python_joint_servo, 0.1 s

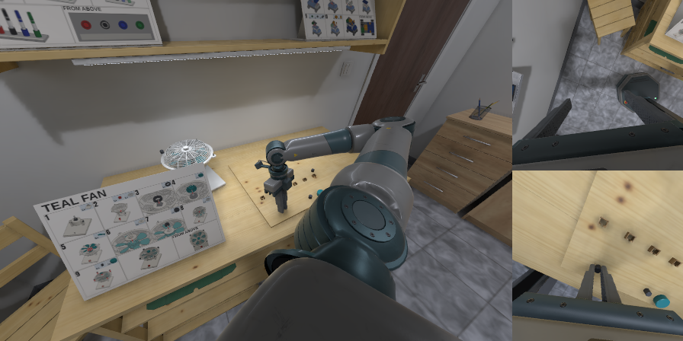R joints 102 100 -120 133 -97 87 41, 260 -500 26, -21 2 -98, -13 -99 1, 15. L joints 13 116 5 110 121 -98 21, 378 532 386, 0 0 -100, 0 -100 0, 128. Torso joints 670. Base. Head -56 40. Camera 100 -70 605, 43 -63 -64, -83 -56 0
right.servo_j([1.775, 1.749, -2.103, 2.319, -1.689, 1.519, 0.721])
right.gripper.move(0.015)
left.servo_j([0.234, 2.029, 0.092, 1.923, 2.115, -1.715, 0.360])
left.gripper.move(0.128)
torso.move(0.670)
base.move(0.000, 0.000, 0.000)
head.move(-0.971, 0.699)

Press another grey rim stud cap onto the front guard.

right.servo_j([1.778, 1.753, -2.094, 2.322, -1.682, 1.529, 0.720])
right.gripper.move(0.000)
